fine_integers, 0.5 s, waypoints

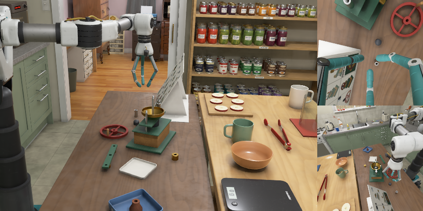R 625 138 204, 0 0 -100, -91 42 0, 31, tips 0 -22 199, 19 11 199, -19 11 199. Base. Camera 564 -1395 700, 8 93 -37, 100 -8 3
62474,13833,20402,16908,-26453,39,3054,0,-2172,19941,1868,1071,19901,-1895,1069,19916,0,0,0

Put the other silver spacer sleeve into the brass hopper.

59010,20911,10368,22671,-21760,-31,3042,0,-2177,19938,1845,1066,19908,-1908,1067,19911,7,-6,3
